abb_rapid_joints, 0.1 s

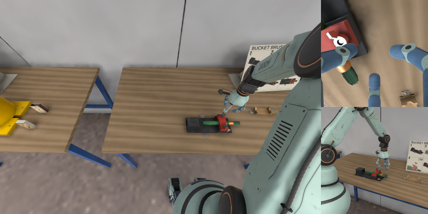R joints 22 29 107 5 37 25, 430 -182 81, 0 0 -100, 64 -77 0, 50, tips 0 -35 147, 27 16 146, -28 16 147. Torso joints 281. Base. Camera 43 210 698, 54 0 -84, 0 -100 0
MoveAbsJ [22.2,29.3,106.9,4.5,37.1,24.6], vmax, fine, tool0;
g_MoveTo 49.8;
Set_thumb [0.0,-35.1,146.9];
Set_index [27.3,16.1,146.4];
Set_middle [-27.6,16.0,146.8];
Set_torso [281.3];
Set_base [0.0,0.0,0.0];

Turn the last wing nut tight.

MoveAbsJ [23.4,27.2,111.7,4.8,34.5,22.9], vmax, fine, tool0;
g_MoveTo 46.9;
Set_thumb [0.0,-30.1,145.9];
Set_index [27.3,16.2,146.3];
Set_middle [-27.7,16.0,146.7];
Set_base [-0.1,0.0,0.0];
